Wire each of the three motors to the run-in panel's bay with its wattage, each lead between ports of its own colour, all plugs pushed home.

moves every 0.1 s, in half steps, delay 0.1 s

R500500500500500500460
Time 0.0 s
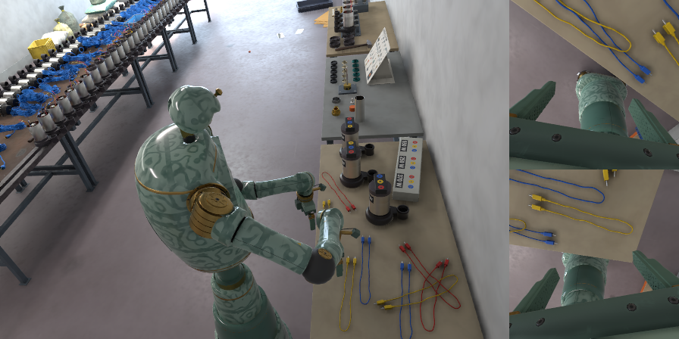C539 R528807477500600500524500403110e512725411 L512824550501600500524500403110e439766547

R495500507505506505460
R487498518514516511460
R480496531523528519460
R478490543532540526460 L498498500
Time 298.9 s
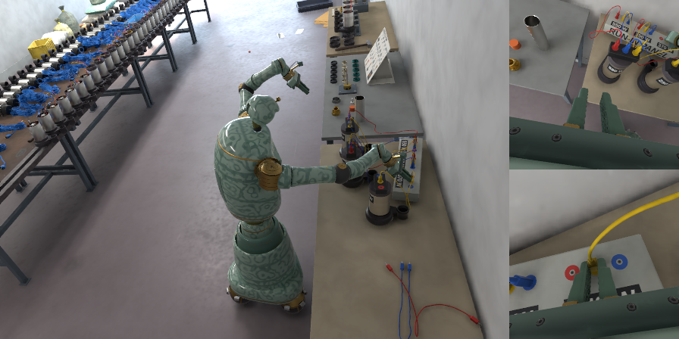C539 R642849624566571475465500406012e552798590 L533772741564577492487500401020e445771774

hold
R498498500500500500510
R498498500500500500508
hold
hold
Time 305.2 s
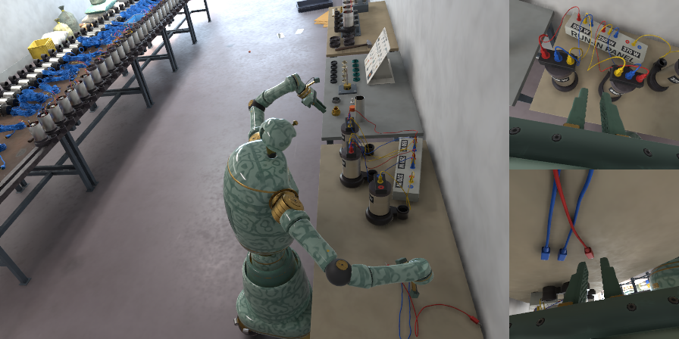C539 R589855499478574563406500467020e531796457 L549772686564577492487500401020e461771719

R498512520504498503500
R497526538506496503500
R498536544506496503500
R496538542506496501500
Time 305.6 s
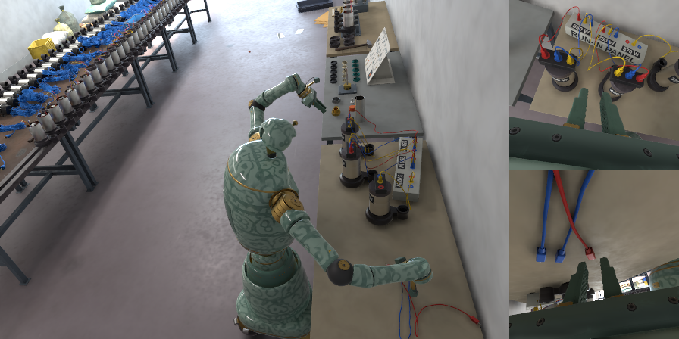C539 R589858504476572565406500465020e532798459 L549772686564577492487500401020e461771719

R494534529504498501500
R495524515
R497512506
R498504502
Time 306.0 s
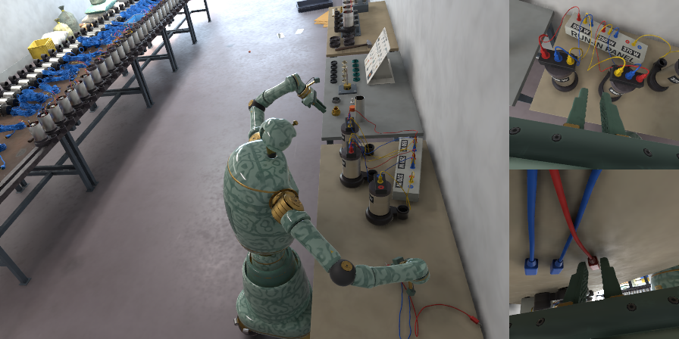C539 R588865509474571566407500464020e534803461 L549772686564577492487500401020e461771719

hold
hold
R498500500500500500480
hold
hold
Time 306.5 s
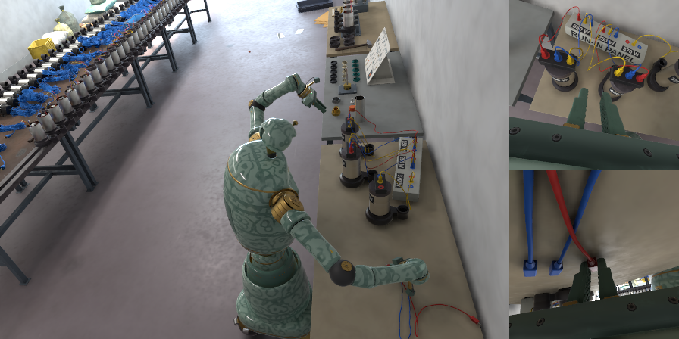C539 R588865509474571566407500464012e534803461 L549772686564577492487500401020e461771719

R500500500
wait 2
R500478502
R499454504496498499500
R497434516489490496500
R496424532479482490500
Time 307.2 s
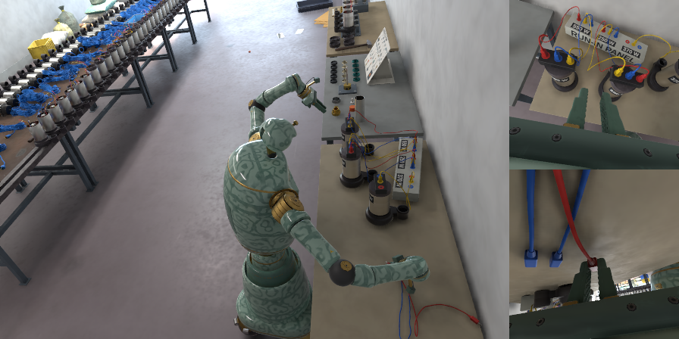C539 R588860510474571565407500463012e534801460 L549772686564577492487500401020e461771719

R495426546470472484500
R494432554465466479500
R495434558464464477500
R497434558464466475500
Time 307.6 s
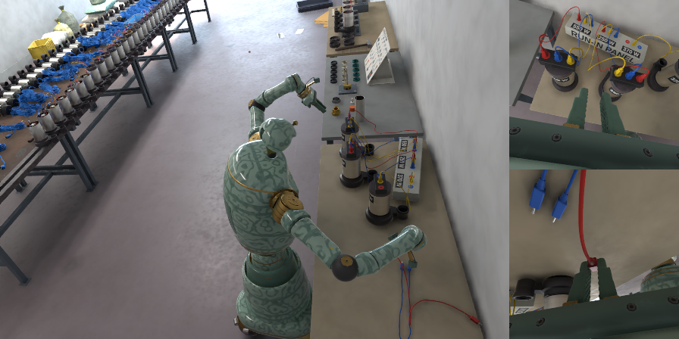C539 R587845519473586544416500446012e537795461 L549772686564577492487500401020e461771719

R499432559467466471500
R499432559469464470500
R501432559470464466500
R503432562472466464500
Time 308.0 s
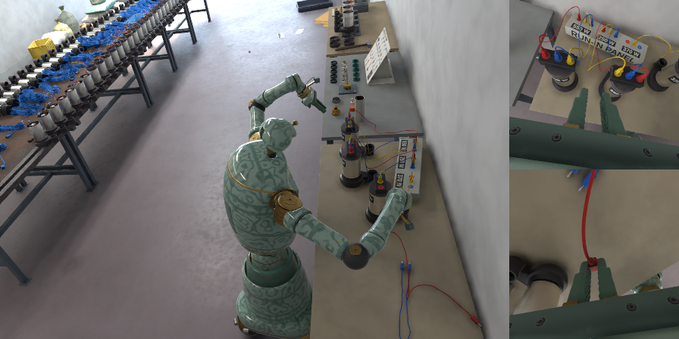C539 R587829533488599510435500424012e551788472 L549772686564577492487500401020e461771719

R502430564476466465500
R504428564478464463500e539434554
R504428564481464460500e529422552
R504426566483464458500e523426553
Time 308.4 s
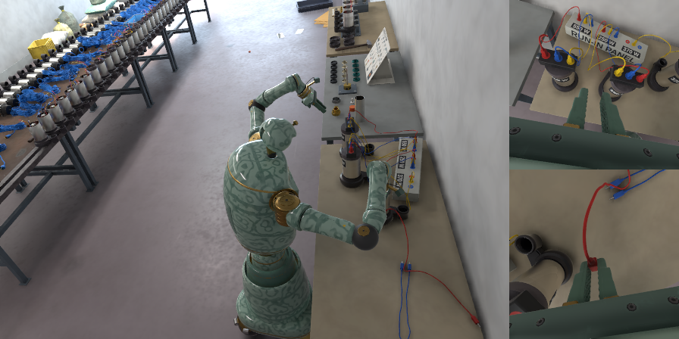C539 R588814546516598492457500410012e559774484 L549772686564577492487500401020e461771719

R504426568487466459500e520444557
R506424568490466457500e514448554
R505424570492466456500e509450549
R503428570494464456500e510468547
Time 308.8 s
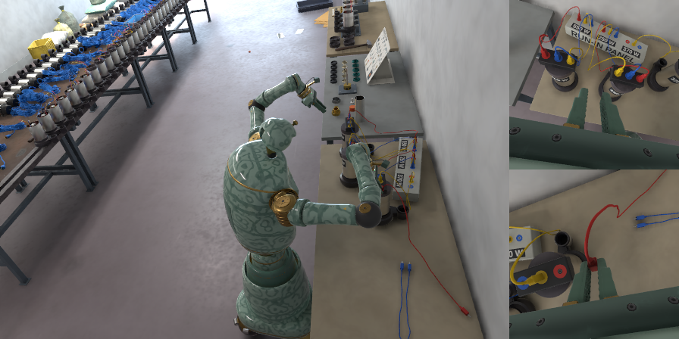C539 R589798561548587491482500402012e563762496 L549772686564577492487500401020e461771719

R505448562497468461500
R511476549500476469500
R515514529501486482500
R516544511
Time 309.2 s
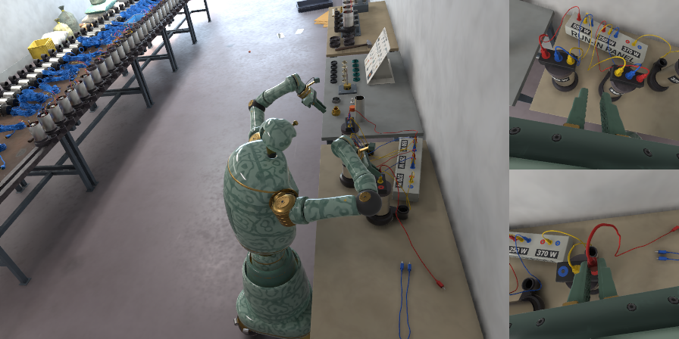C539 R591789573570572502503500400012e565764502 L549772686564577492487500401020e462771719

R516552501
R513544498e506546499
R504524499
R500508498
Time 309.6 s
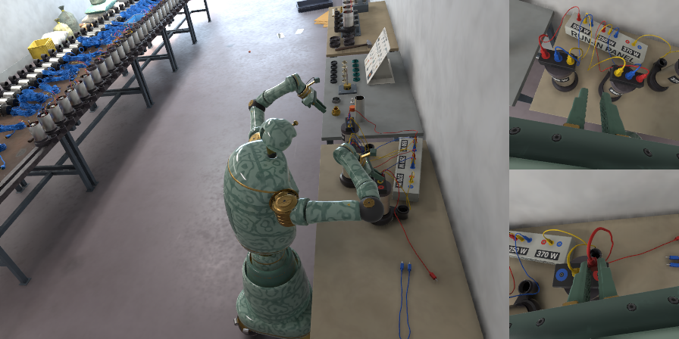C539 R594799574570571503504500400012e567772502 L549772686564577492487500401020e462771719

hold
hold
hold
hold
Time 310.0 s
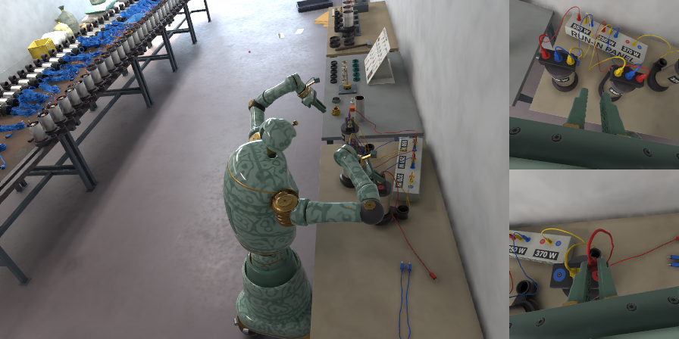C539 R594800574570571503504500400012e567773502 L549772686564577492487500401020e461771719

R498498500
hold
hold
hold
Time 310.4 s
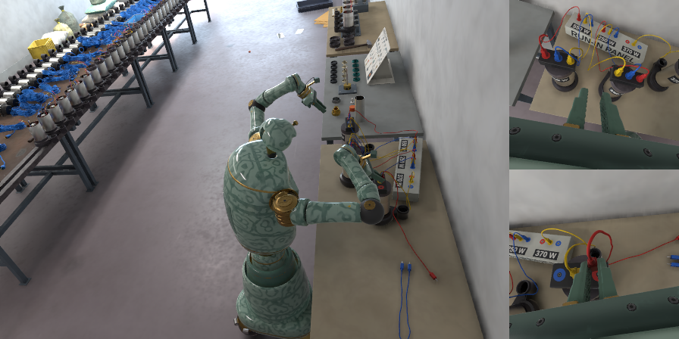C539 R594800574570571503504500400012e567773502 L549772686564577492487500401020e461771719

hold
hold
R494508499
R488518498
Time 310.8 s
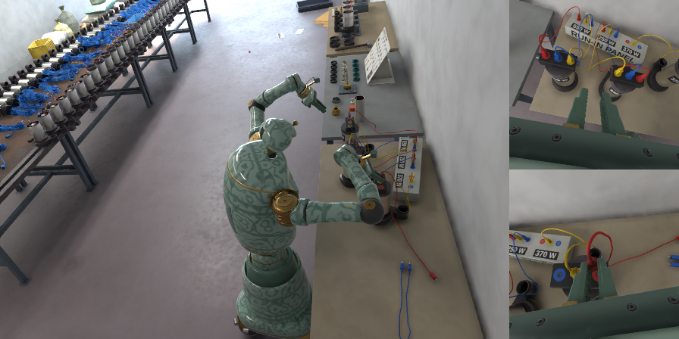C539 R594800574570571503504500400012e567773502 L549772686564577492487500401020e461771719

R490520498
R496516499
R498512500
R498510500
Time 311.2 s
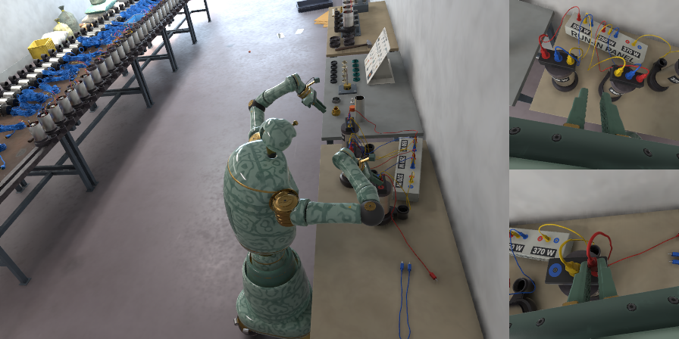C539 R593804574570571503504500400012e567774501 L549772686564577492487500401020e461771719

R498506498
R498506500
R498502500
hold
R498502500
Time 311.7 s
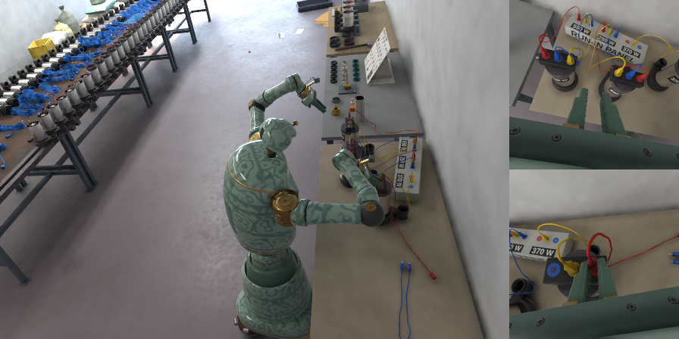C539 R593805574571571503504500400012e567776501 L549772686564577492487500401020e461771719

R500508500
R500514500500500502500
R500518500499500504500
R502522500499500506500
R502524498
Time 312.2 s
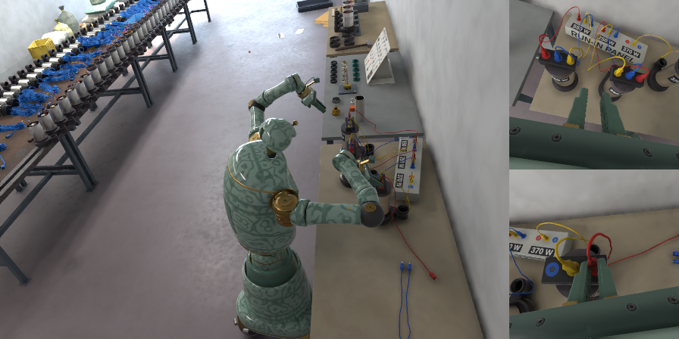C539 R593806574571571503504500400012e567776501 L549772686564577492487500401020e461771719

R502524498
hold
hold
R502512500
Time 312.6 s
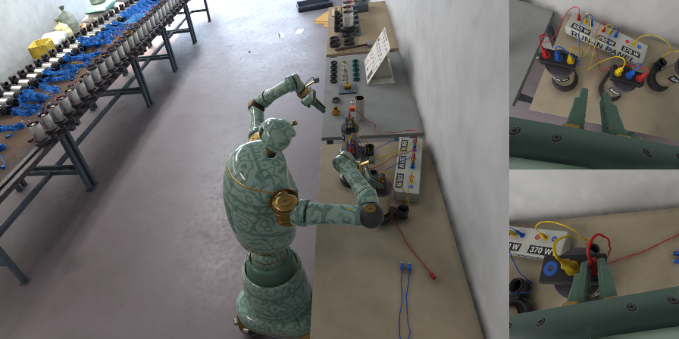C539 R593807574571571503504500400012e567778501 L549772686564577492487500401020e461771719

R500506500499500504500
R498500500500500500500
R498496500
hold
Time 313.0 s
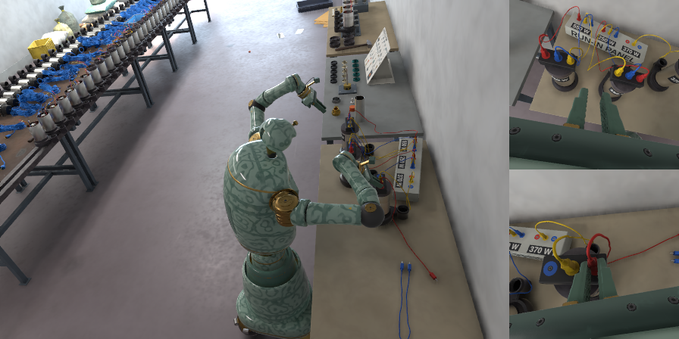C539 R593807574571571502504500400012e567777501 L549772686564577492487500401020e461771719

hold
R498496500500500500510
R498496500500500498508
hold
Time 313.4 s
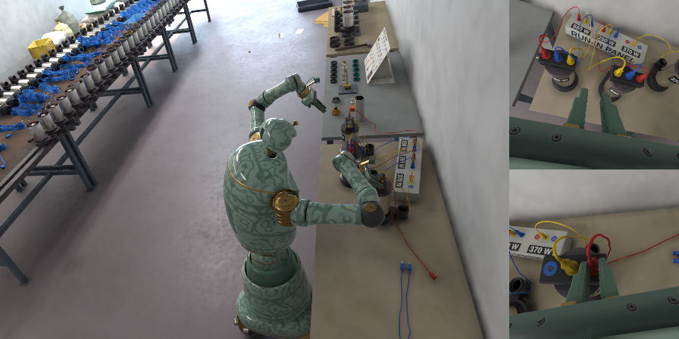C539 R593807574570571502504500400022e567777501 L549772686564577492487500401020e461771719

R498500500500500500500
R488494498
R470486498
R454472497499498504500
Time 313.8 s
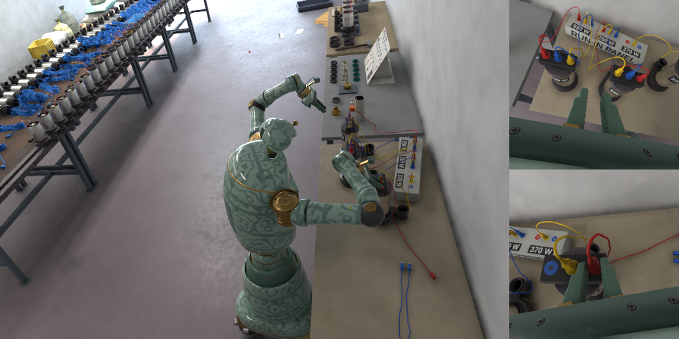C539 R592807574571571503504500400020e567776501 L549772686564577492487500401020e461771719

R448456494500494510500e491450494
R453464489498484520500e490478478
R466498484496474532500e491522462
R482526476492468541500e490548453
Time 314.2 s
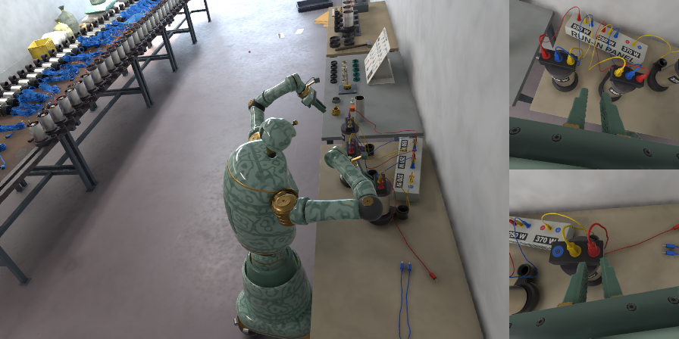C539 R582799572565576506510500400020e565767500 L549772686564577492487500401020e461771719

R491536470490464543500e488556455
R496540465488462541500e485556459
R504544458485460536500e485550463
R511548451484458534500e484544468
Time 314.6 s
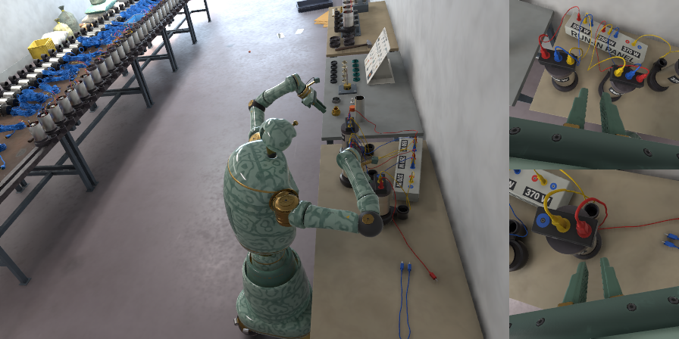C539 R579806567537592514535500406020e563779490 L549772686564577492487500401020e461771719

R518550446482458531500e486538477
R527550440478456529500e489530484
R532552435477456524500e492526490
R539554434476454522500e496520497
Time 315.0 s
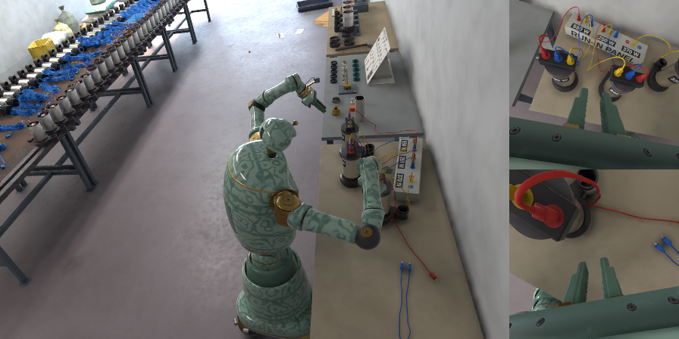C539 R584818553507600507566500425020e559789484 L549772686564577492487500401020e461771719

R543556433474454520500e500504500
R546556429472454517500e503494505
R550554428471454515500e506494509
R552552428469454513500e509494516
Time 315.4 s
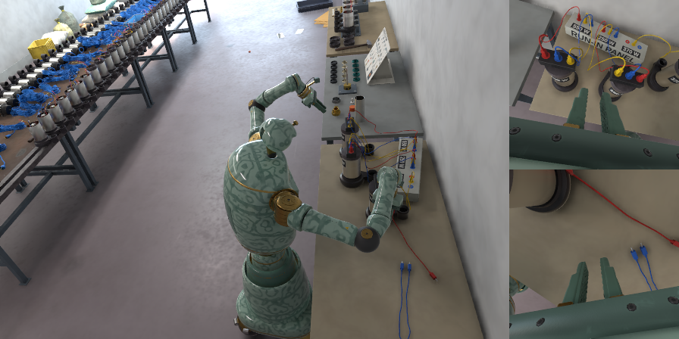C539 R592829540494599491586500448020e559789484 L549772686564577492487500401020e461771719

R556552429468454510500e510502520
R556548429466454506500e508510520
R556548431467454504500e507524520
R555546435465454500500
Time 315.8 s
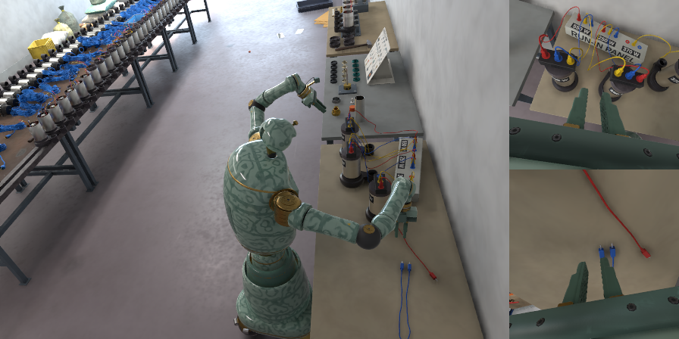C539 R604841525492594466598501480020e561790488 L549772686564577492487500401020e461771719

R554542439466454498500
R549536444468456496500
R544530451471462493500
R536522462477468492500
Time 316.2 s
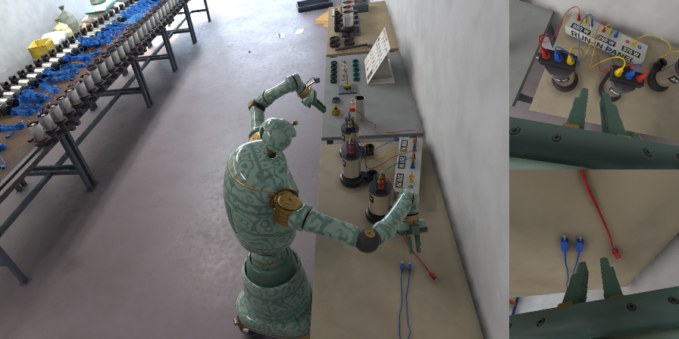C539 R615851511506583444599502513020e561799491 L549772686564577492487500401020e461771719

R527516475483476493500
R517508485489486494500
hold
hold
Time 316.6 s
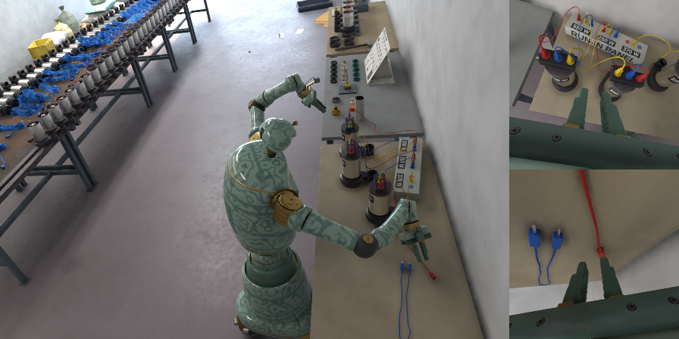C539 R621855505519574436595501530020e559804490 L549772686564577492487500401020e461771719

R500500500500498498500
R500500500
hold
R503502494496500499500
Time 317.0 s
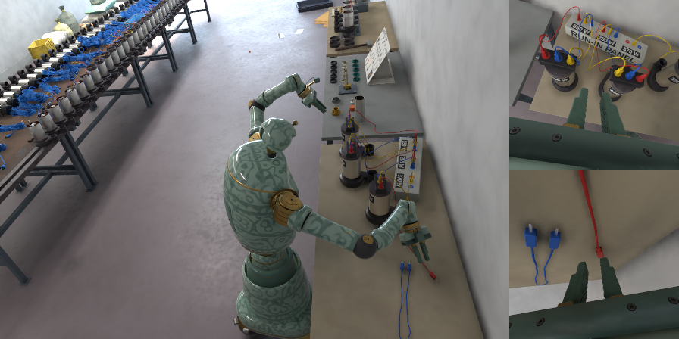C539 R621855505521574436595500531020e558805490 L549772686564577492487500401020e461771719

R509510483489500496500
R515518472483498495500
R521524463477498492500
R521526461477498492500
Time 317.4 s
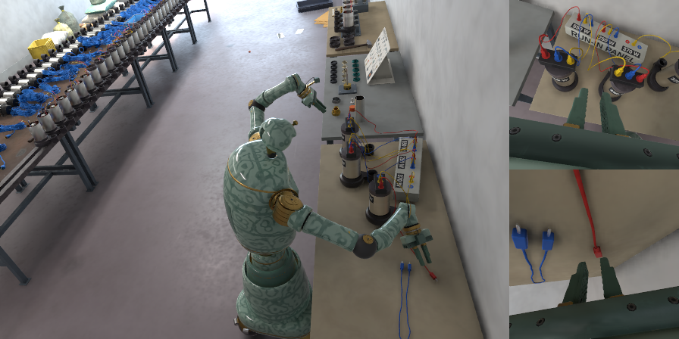C539 R623857502523569431595500531020e559806491 L549772686564577492487500401020e461771719

R516528468483498493500
R511526476489498496500
R507520483
R504512491
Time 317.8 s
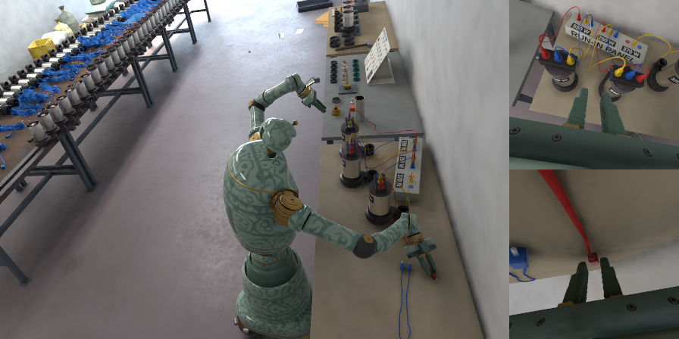C539 R627863495526558423595500532020e559810494 L549772686564577492487500401020e461771719

R501506496
hold
hold
R498502498500500500480
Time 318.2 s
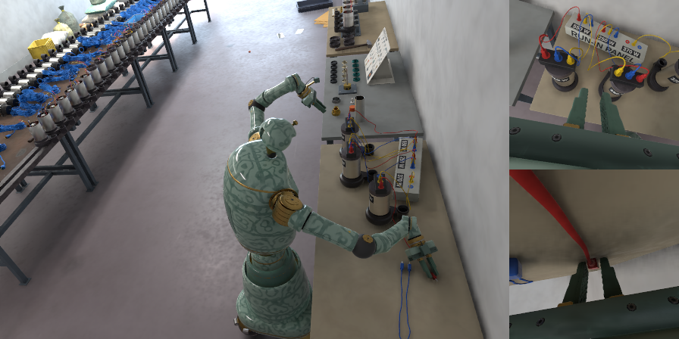C539 R628865493527557422595500533020e558810494 L549772686564577492487500401020e461771719

hold
hold
hold
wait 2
R500478500502500500500
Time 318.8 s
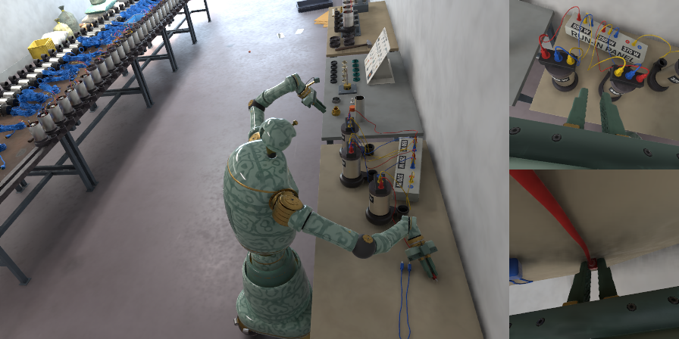C539 R628865493527557422595500533012e558810494 L549772686564577492487500401020e461771719

R500452502504504501500
R498424512511512504500
R496406522519520506500
R496396534529530506500
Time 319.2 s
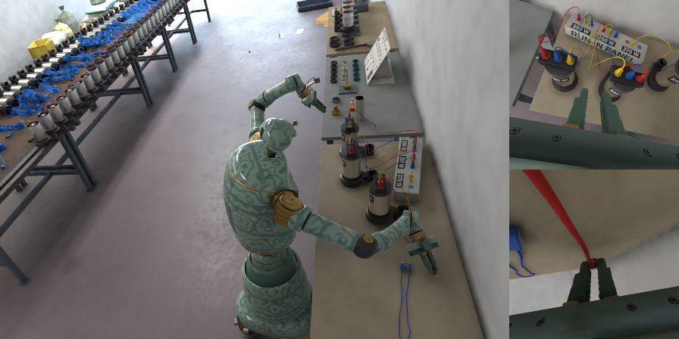C539 R628856494523560424596500529012e559807492 L549772686564577492487500401020e461771719

R496392544537538507500e533424529
R496392552542542506500e535392533
R495390558542544502500e527376531
R493392560541544498500e515382529
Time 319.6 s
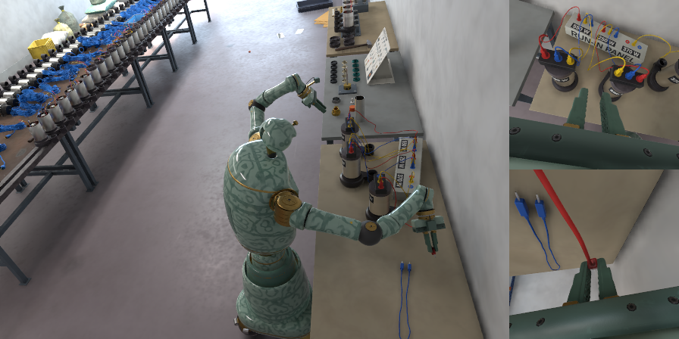C539 R627834503503579438600500504012e565791497 L549772686564577492487500401020e461771719

R493398558540544495500e505402529
R496408556538540493500e500428524
R495424550532534492500
R495442538524526492500
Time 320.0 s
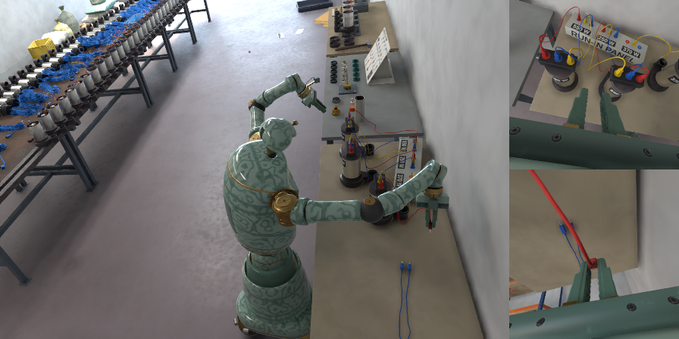C539 R626812516490593465596500472012e567770503 L549772686564577492487500401020e461771719

R497458526515518495500
R500478512509510498500
R499494504
hold
